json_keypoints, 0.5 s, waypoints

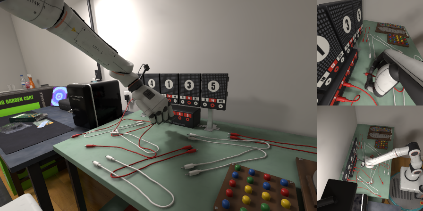R 661 -6 835, 45 10 -89, -11 -98 -17, 0, tips 25 53 155, 26 79 157, 9 64 89, -15 61 79, -31 60 72. Base. Camera 125 -385 1097, 77 58 -28, 59 -81 -6
{"arm": {"points": [606.7, -18.1, 941.7, 661.7, 3.9, 836.9, 659.5, -15.7, 833.6], "thumb": [24.8, 53.3, 154.6], "index": [26.0, 78.8, 156.7], "middle": [9.1, 63.7, 88.9], "ring": [-14.6, 60.8, 79.3], "little": [-31.5, 59.7, 72.1]}, "base": [0.0, 0.0, 0.000]}

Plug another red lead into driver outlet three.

{"arm": {"points": [656.7, -20.0, 922.1, 706.2, 10.3, 816.6, 705.4, -9.2, 812.5], "thumb": [26.9, 69.3, 146.5], "index": [28.9, 62.8, 147.8], "middle": [9.1, 63.8, 89.3], "ring": [-15.0, 61.3, 79.0], "little": [-30.6, 59.0, 72.2]}, "base": [-0.2, 0.2, 0.001]}
